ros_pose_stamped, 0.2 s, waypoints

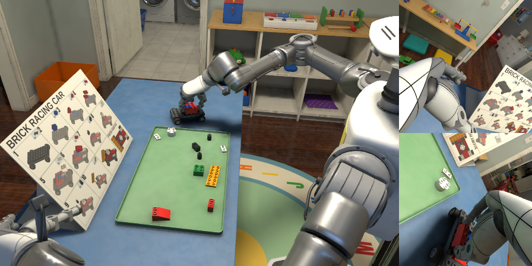R 695 -154 820, 24 -28 -93, 73 68 -1, 27, tips 14 20 134, 16 79 135, 7 49 68, -11 46 60. L 537 579 995, 47 -79 -40, -77 -59 26, 104, tips 9 10 133, 25 -112 135, 6 -113 135, -11 -113 131. Camera 88 778 1459, 43 -71 -56, -85 -53 2
right_pose: {position: {x: 0.6949, y: -0.1539, z: 0.8197}, orientation: {x: 0.393, y: 0.901, z: -0.080, w: 0.167}}
right_gripper: {position: 0.0272}
right_thumb: {thumb_x: 0.0136, thumb_y: 0.0204, thumb_z: 0.1339}
right_index: {index_x: 0.0161, index_y: 0.0788, index_z: 0.1354}
right_middle: {middle_x: 0.0067, middle_y: 0.0489, middle_z: 0.0675}
right_ring: {ring_x: -0.0108, ring_y: 0.0462, ring_z: 0.0601}
left_pose: {position: {x: 0.5369, y: 0.5785, z: 0.9952}, orientation: {x: 0.778, y: -0.307, z: 0.433, w: 0.336}}
left_gripper: {position: 0.1037}
left_thumb: {thumb_x: 0.0088, thumb_y: 0.0099, thumb_z: 0.1331}
left_index: {index_x: 0.0249, index_y: -0.1125, index_z: 0.1348}
left_middle: {middle_x: 0.0065, middle_y: -0.1126, middle_z: 0.1353}
left_ring: {ring_x: -0.0114, ring_y: -0.1132, ring_z: 0.1313}

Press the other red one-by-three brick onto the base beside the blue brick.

right_pose: {position: {x: 0.6948, y: -0.1539, z: 0.8163}, orientation: {x: 0.393, y: 0.901, z: -0.080, w: 0.167}}
right_gripper: {position: 0.0121}
right_thumb: {thumb_x: 0.0126, thumb_y: 0.0365, thumb_z: 0.1309}
right_index: {index_x: 0.0179, index_y: 0.0627, index_z: 0.1323}
right_middle: {middle_x: 0.0067, middle_y: 0.0481, middle_z: 0.0681}
right_ring: {ring_x: -0.0108, ring_y: 0.0459, ring_z: 0.0598}
